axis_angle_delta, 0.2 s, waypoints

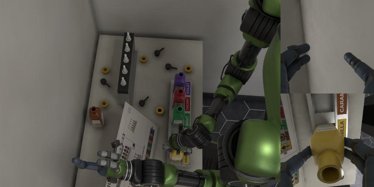R 230 79 134, -5 0 -100, -98 -21 4, 48, tips 0 -32 145, 12 34 147, -12 33 147. L 461 323 691, 45 12 88, 85 23 -47, 63, tips 0 41 146, 12 -40 147, -12 -40 146. Base. Camera 263 470 1548, 13 -39 -91, -96 -29 -1

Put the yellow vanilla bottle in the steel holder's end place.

right position: 0.0 0.0 0.0; gripper: 5.5; thumb: 0.0 -0.4 0.0; index: 0.0 0.4 0.0; middle: 0.0 0.4 0.0
left position: 0.0 0.0 0.0; thumb: 0.0 0.0 0.0; index: 0.0 0.0 0.0; middle: 0.0 0.0 0.0
base: 0.0 0.0 0.0
